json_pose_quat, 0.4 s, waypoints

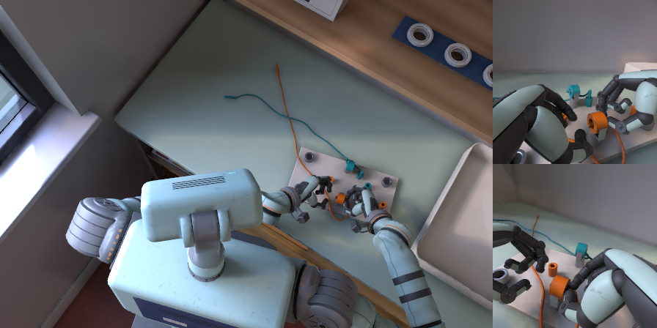R 357 -265 50, 5 61 -79, 100 -7 1, 0, tips 16 29 91, 16 45 92, 5 37 56. L 352 -222 58, 2 -76 -65, -100 5 -9, 8, tips 15 -25 90, 15 -54 92, 5 -37 62. Base. Camera -49 -103 1342, 32 8 -95, 27 -96 1
{"right": {"position": [0.357, -0.265, 0.050], "rotation": [0.218, -0.691, -0.647, -0.239], "gripper": 0.000, "thumb": [0.016, 0.029, 0.091], "index": [0.016, 0.045, 0.092], "middle": [0.005, 0.037, 0.056]}, "left": {"position": [0.352, -0.222, 0.058], "rotation": [0.273, 0.614, -0.670, 0.314], "gripper": 0.008, "thumb": [0.015, -0.025, 0.090], "index": [0.015, -0.054, 0.092], "middle": [0.005, -0.037, 0.062]}, "base": [0.000, 0.000, 0.000]}

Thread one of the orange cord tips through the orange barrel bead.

{"right": {"position": [0.357, -0.266, 0.050], "rotation": [0.219, -0.691, -0.647, -0.238], "gripper": 0.008, "thumb": [0.015, 0.025, 0.091], "index": [0.015, 0.053, 0.092], "middle": [0.005, 0.038, 0.059]}, "left": {"thumb": [0.014, -0.025, 0.090], "index": [0.015, -0.053, 0.092]}}
